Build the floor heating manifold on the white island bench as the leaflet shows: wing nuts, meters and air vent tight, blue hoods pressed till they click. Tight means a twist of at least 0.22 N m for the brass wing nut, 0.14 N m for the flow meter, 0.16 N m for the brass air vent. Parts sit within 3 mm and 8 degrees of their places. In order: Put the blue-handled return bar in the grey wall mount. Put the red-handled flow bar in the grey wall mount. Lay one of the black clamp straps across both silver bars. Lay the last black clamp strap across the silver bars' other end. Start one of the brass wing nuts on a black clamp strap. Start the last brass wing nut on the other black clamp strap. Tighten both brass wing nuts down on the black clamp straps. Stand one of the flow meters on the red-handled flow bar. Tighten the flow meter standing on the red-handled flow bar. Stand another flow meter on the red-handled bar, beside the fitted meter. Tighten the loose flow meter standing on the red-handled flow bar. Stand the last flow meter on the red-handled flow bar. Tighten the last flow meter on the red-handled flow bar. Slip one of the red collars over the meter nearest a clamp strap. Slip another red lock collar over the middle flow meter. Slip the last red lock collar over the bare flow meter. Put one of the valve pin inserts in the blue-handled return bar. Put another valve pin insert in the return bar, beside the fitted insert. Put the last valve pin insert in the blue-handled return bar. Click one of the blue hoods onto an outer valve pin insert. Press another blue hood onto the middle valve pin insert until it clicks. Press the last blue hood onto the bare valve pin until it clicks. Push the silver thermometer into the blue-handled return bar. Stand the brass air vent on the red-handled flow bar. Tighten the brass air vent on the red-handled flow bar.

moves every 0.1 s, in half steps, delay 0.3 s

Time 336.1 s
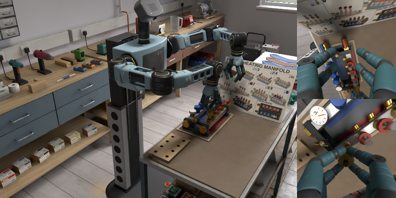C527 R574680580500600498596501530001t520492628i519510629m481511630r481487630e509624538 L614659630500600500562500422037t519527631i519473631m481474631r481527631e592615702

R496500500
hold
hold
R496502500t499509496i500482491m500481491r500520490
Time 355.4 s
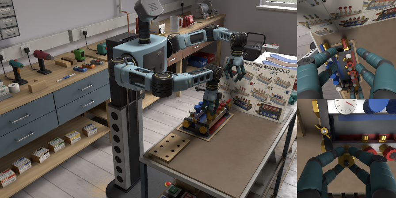C527 R573684580500600500560500580007t519488629i519512630m481511630r481489630e509625538 L614659629500600500562500422037t519527631i519473631m481474631r481527631e592614702

R496498500500450500500t500497500i500505500m500508500r500494500
R498498500500412500500i500501500m500502500r500499500
R498500500500382500500t500501500
R498500500500366500500m500498500
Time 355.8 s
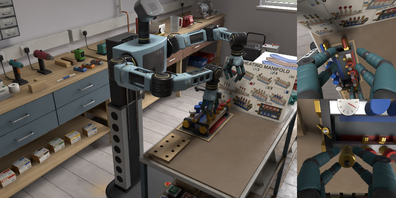C527 R573684580500600500555500584028t518478631i519522631m481521631r481478631e509625538 L614659630500600500562500422037t519527631i519473631m481474631r481527631e592614702

R496500500500362500500
R496498500500362500500
R496498500500362500500
R496498498500362500500
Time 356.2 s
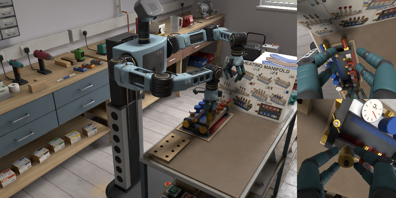C527 R573684580500600500496500600028t518478631i519522631m481522631r481478631e509625538 L614659629500600500562500422037t519527631i519473631m481474631r481527631e592614702

R498498498500360500500
R498498498500360500500
R498500500500360500500
R496500500500362500500t500505500i500495500m500495500r500505500
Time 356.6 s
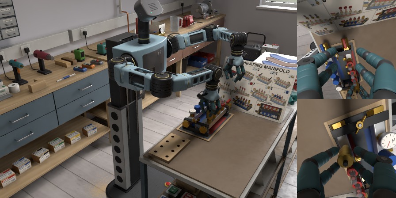C527 R573684580500600500428500570027t518478631i519522631m481522631r481478631e509625538 L614659630500600500562500422037t519527631i519473631m481474631r481527631e592614702

R496500500500362500500r500510500
R496498500500362500500t500505500m500495500r500505500
R496498500500360498500t500505500i500495500m500495500r500505500
R496498500500366498500t500501500i500495500m500495500r500499500
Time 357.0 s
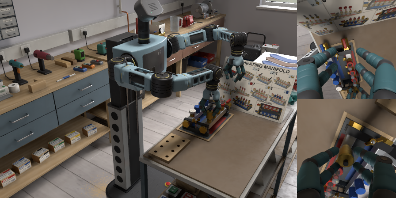C527 R573684580500600500400500501024t518480631i519520631m481520631r481480631e509626538 L614659630500600500562500422037t519527631i519473631m481474631r481527631e592614702

R496498500500400500500m500495500
R496498500500442500500t500510496i500486494m500486494r500516494
R496498500500474500500t500521490i500472485m500473485r500530484
R496498502500496500500t500525486i500466477m500468478r500536477
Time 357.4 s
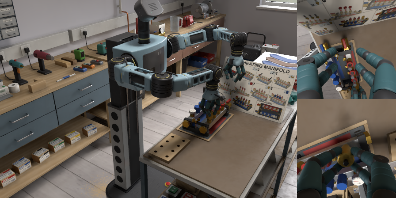C527 R573684580500600500426500433015t519484631i519515631m481514631r481484631e509626538 L614659629500600500562500422037t519527631i519473631m481474631r481527631e592614702

R496498500500538500500t499521489i500470481m500473483r500528483
R496496500500582498500t499515493i500476487m500480489r500521489
R496496500500616498500t499512495i500480490m500484492r500517492
R496496500500632498500t499513495i500478489m500483491r500518491
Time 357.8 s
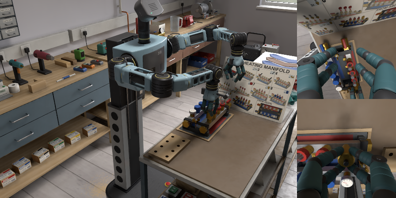C527 R573685580500600500438500421006t520489629i519512630m481508629r481491629e509626538 L614659629500600500562500422037t519527631i519473631m481474631r481527631e592614702

R496496500500638500500t499515493i500476487m500480489r500521489
R496498500500640500500t498517492i500474485m500478487r500524487
R496498498500640500500
R496498498500640500500t499516493i500475486m500479489r500523488e500494500
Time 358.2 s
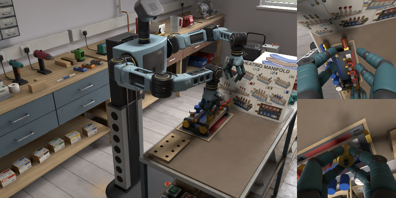C527 R573685580500600500405500470007t520488630i519512630m481508629r481490630e509626538 L614659630500600500562500422037t519527631i519473631m481474631r481527631e592614702

R496498498500640500500t499515493i500476487m500480489r500521488
R494496498500640500500i500477487m500481490r500521489
R494498498500640500500t499514494i500478488m500482490r500520490
R494498498500636500500
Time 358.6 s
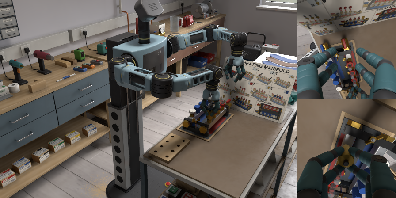C527 R573685580500600500410500544007t520489630i519511630m481508629r481490630e509625538 L614659630500600500562500422037t519527631i519473631m481474631r481527631e592614702

R494498498500612500500m501483491r501519490
R492496498500584500500t499513494i501479489m501483491
R492496498500560500500r501518491
R492496498500544500500m501483491r501517491
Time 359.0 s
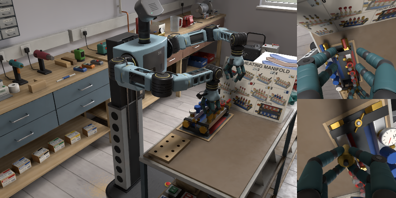C527 R574685580500600500465500594007t520489630i519512630m481509629r481490630e509625538 L614659630500600500562500422037t519527631i519473631m481474631r481527631e592614702

R492498498500534500500i501480490r501517492
R492498498500526500500i501480490r501517492
R492496500500518500500
hold
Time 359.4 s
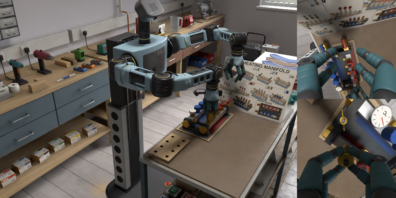C527 R574685580501600500498500600007t520489630i519511630m481509629r481491629e509625538 L614659630500600500562500422037t519527631i519473631m481474631r481527631e592614702

hold
Rt498512495i501480490m501483491r501516492
hold
hold
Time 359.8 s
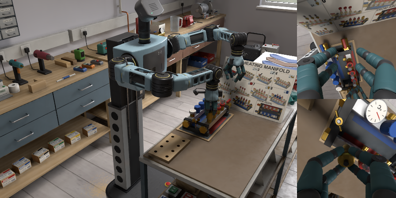C527 R574685580501600500508500600007t520489630i519511630m481510629r481491630e509625538 L614659629500600500562500422037t519527631i519473631m481474631r481527631e592614702

R492498500500512502500t499512495i501481490m501483492r501515492
R492498500500520502500
R492498500500524500500i501481491m501483492r501515493
R492498500502524500500i501482491m501483492r501514493
Rt499512495i501482491m501483492r501513494
Ri501482491m501484492r501512494
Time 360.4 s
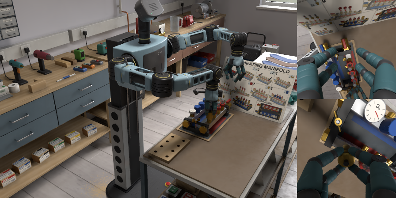C527 R574685580500600499513501599007t519488630i519511630m481510630r481491629e509625538 L614659629500600500562500422037t519527631i519473631m481474631r481527631e592614702

Ri501482491m501483492r501512494
R492498500500506500500t499514494i501481490m501483492r501512494
hold
R492498500500504500500
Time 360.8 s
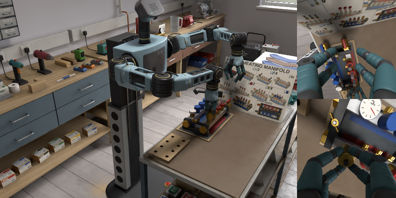C527 R574685580500600500520500598009t519487630i519511630m481510630r481492629e509625538 L614659629500600500562500422037t519527631i519473631m481474631r481527631e592614702

R492496500500508500500
R492496500500516500500
R492498500500524500500
R492496500500526500500
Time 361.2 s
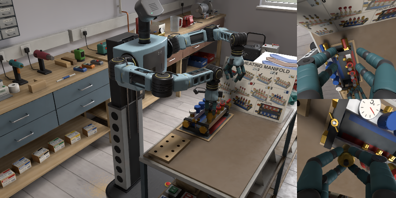C527 R574685580500600500521500598009t519487630i519511630m481510630r481493629e509625538 L614659629500600500562500422037t519527631i519473631m481474631r481527631e592614702

R490496500500524500500i501481490m501485493r501510495
Ri501481490m501486493r501509495
Ri501481490m501487493r501508495
Ri501481490m501487493r501507496
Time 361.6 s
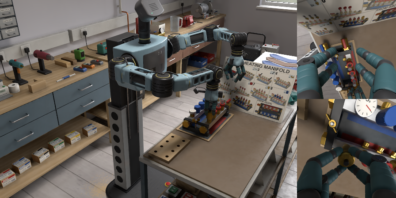C527 R574685579500600499531501595010t518486631i519511630m481508629r481494629e509625538 L614659629500600500562500422037t519527631i519473631m481474631r481527631e592614702

hold
Ri501481490m501487494r501508496
Rt500512496i501485493m501490495r501506497
Rt500504499i500495498m500496499r500502499
Rt500499500i500501500m500501500r500499500
Rt500497500i500503500m500503500r500496500
Rt500495500i500505500m500505500r500494500
R490498500t500490500i500511500m500514501r500481501
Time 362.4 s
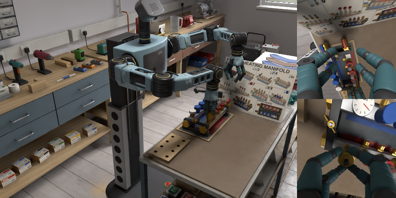C527 R574685579500600499534501594011t519485631i519512630m481509630r481495629e509625538 L614659629500600500562500422037t519527631i519473631m481474631r481527631e592614702

Rt500489500i500512500m500516501r500477501
Rt500495500i500511501m500512501r500474502
Rt500501500i500503501m500505501r500485501
Rt500503500r500498501
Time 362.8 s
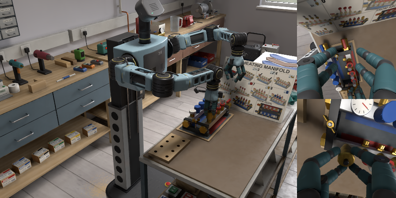C527 R574685580500600499535501594026t519477631i519520630m481517630r481489629e509625538 L614659630500600500562500422037t519527631i519473631m481474631r481527631e592614702

Ri500498500m500499500r500504501
Rr500506500
Ri500499500r500504500
hold
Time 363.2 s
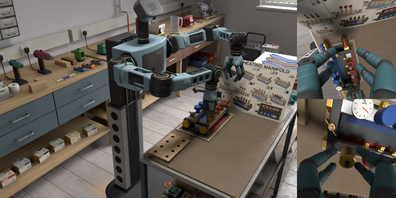C527 R573684579500600500536500593034t519476631i519525631m481525631r481471631e509625538 L614659629500600500562500422037t519527631i519473631m481474631r481527631e592614702

hold
hold
hold
hold
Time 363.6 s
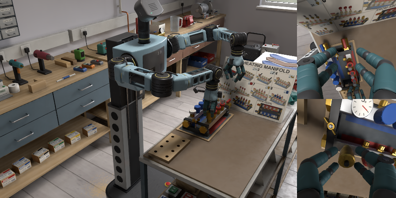C527 R573684580500600500536500593033t519476631i519524631m481524631r481476631e509625538 L614659630500600500562500422037t519527631i519473631m481474631r481527631e592614702

R490466490
R477436473t500494500i500506500m500506500r500494500
R454426433t500486500i500514500m500514500r500486500
R429440394
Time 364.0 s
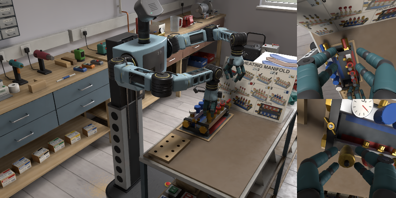C527 R573684579500600500536500593032t519476631i519524631m481524631r481476631e509625538 L614659630500600500562500422037t519527631i519473631m481474631r481527631e592614702

R410462363
R399478349
R395488345
R397494349500500502500
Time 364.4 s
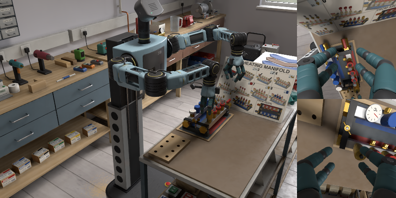C527 R564674566501600500536500593057t519463631i519536631m481536631r481464631e497621528 L614659630500600500562500422037t519527631i519473631m481474631r481527631e592614702

R408498365
R422500386
R448502426
R471500461
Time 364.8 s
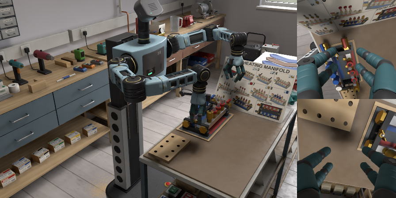C527 R549672542501600500536499593060t519462631i519538631m481538631r481462631e476621518 L614659629500600500562500422037t519527631i519473631m481474631r481527631e592614702

R488500486
hold
hold
hold
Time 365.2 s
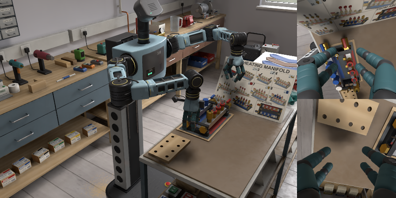C527 R543673533501600500536500593060t519462631i519538631m481538631r481462631e468622516 L614659629500600500562500422037t519527631i519473631m481474631r481527631e592614702

hold
hold
hold
hold
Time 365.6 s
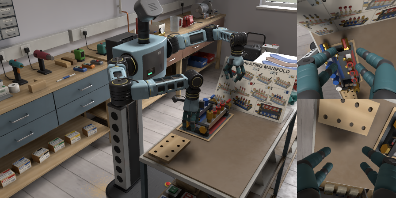C527 R543673533500600500536500593060t519462631i519538631m481538631r481462631e468622516 L614659629500600500562500422037t519527631i519473631m481474631r481527631e592614702

hold
hold
hold
hold
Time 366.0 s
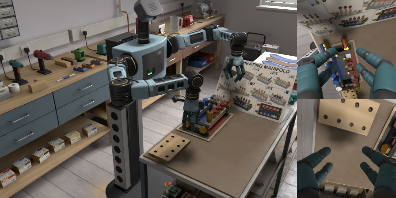C527 R543673533500600500536500593060t519462631i519538631m481538631r481462631e468622516 L614659629500600500562500422037t519527631i519473631m481474631r481527631e592614702

hold
hold
hold
hold
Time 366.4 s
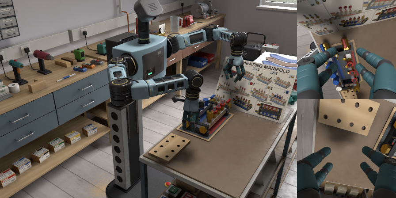C527 R543673533500600500536500593060t519462631i519538631m481538631r481462631e468622516 L614659629500600500562500422037t519527631i519473631m481474631r481527631e592614702

done
